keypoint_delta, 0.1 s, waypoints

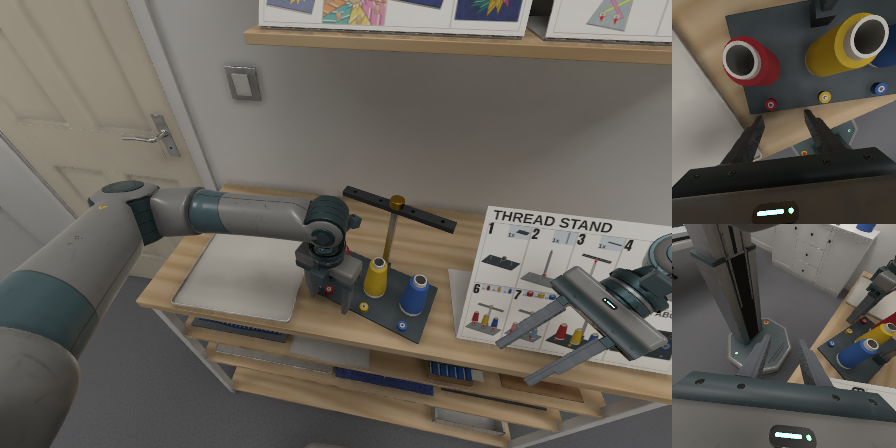R 296 481 166, -72 64 -28, -36 0 93, 49. L -16 595 340, 0 100 0, 87 0 -49, 74. Base. Head 6 45. Camera 627, 0 71 70, 100 0 0

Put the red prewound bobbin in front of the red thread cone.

R501500500499501501500501501 L523502474512500493488500507 B500500500
